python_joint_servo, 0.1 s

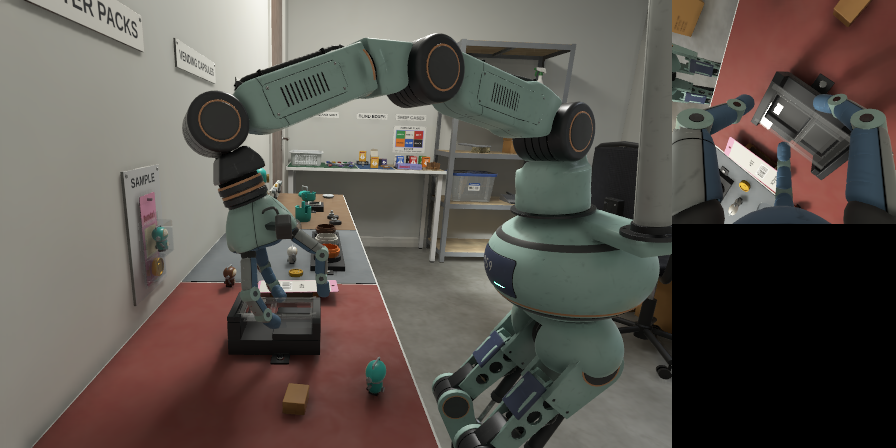R joints -27 63 41 7 88 26, 498 322 63, -38 1 -92, 92 0 -38, 74, tips 0 -45 147, 39 23 147, -39 22 147. Torso joints 259. Base. Camera 460 822 295, -4 -97 -24, -100 4 3
arm.servo_j([-0.477, 1.104, 0.717, 0.119, 1.533, 0.458])
arm.gripper.move(0.074)
arm.move_thumb(0.000, -0.045, 0.147)
arm.move_index(0.039, 0.023, 0.147)
arm.move_middle(-0.039, 0.022, 0.147)
torso.move(0.259)
base.move(0.000, 0.000, 0.000)

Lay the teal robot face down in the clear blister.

arm.gripper.move(0.079)
arm.move_thumb(0.000, -0.046, 0.147)
arm.move_index(0.041, 0.024, 0.146)
arm.move_middle(-0.041, 0.024, 0.147)
